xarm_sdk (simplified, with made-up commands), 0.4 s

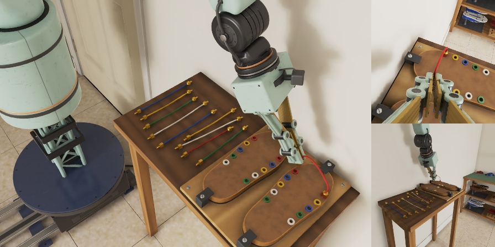R 333 -822 96, 14 -53 -84, -97 -25 -1, 2. Base. Camera -177 -1022 760, 42 50 -75, 76 -65 0
arm.set_servo_cartesian([333.0, -821.5, 96.0, -179.5, -33.4, -76.1])
arm.set_gripper_position(11)
base.move(0.0, 0.0, 0.0)

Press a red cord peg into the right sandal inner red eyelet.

arm.set_servo_cartesian([330.5, -821.9, 86.7, -180.2, -34.0, -75.7])
arm.set_gripper_position(0)
base.move(-0.2, 0.0, 0.0)
